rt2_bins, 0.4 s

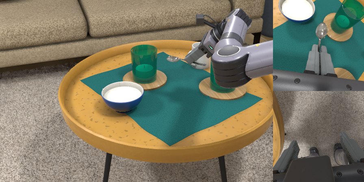R 454 7 570, 0 0 -100, 0 -100 0, 94. L 455 500 599, 46 54 -71, 82 -57 9, 6. Camera -607 935 1135, 84 -19 -50, -25 -97 -4

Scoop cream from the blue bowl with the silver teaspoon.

0 128 128 128 128 128 128 0 89 163 96 131 130 146 238
